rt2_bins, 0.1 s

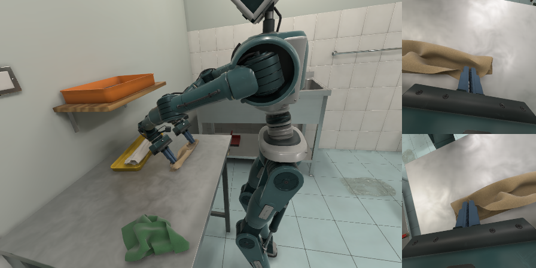R 410 -125 846, -56 12 -82, 20 98 1, 3. L 446 69 844, -56 10 -82, 17 99 0, 4. Base. Camera 66 767 1330, 28 -86 -42, -96 -26 -10

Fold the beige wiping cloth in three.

0 128 127 128 128 128 128 167 129 130 129 128 128 128 165 128 128 128
